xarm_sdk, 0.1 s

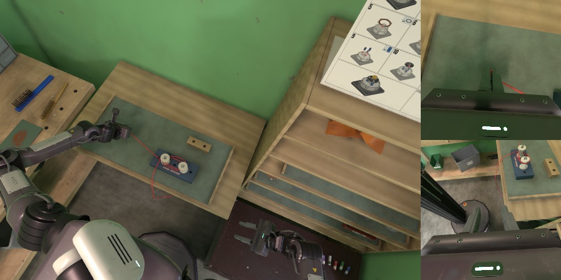R 316 -277 226, -1 77 -64, 100 0 -1, 41. L 563 381 76, 58 4 -81, 6 -100 0, 2. Base. Camera 136 -138 1282, 41 9 -91, 40 -91 8
right.set_servo_cartesian([316.0, -277.2, 225.7, -179.5, -50.0, 89.7])
right.set_gripper_position(313)
left.set_servo_cartesian([562.9, 380.6, 76.4, -179.8, -35.6, 3.6])
left.set_gripper_position(13)
base.move(0.0, 0.0, 0.0)

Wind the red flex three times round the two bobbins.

right.set_servo_cartesian([316.4, -277.3, 225.5, -179.5, -50.1, 89.7])
left.set_servo_cartesian([609.6, 353.3, 78.1, -179.9, -36.7, 1.1])
left.set_gripper_position(0)
base.move(0.0, -0.1, 0.0)
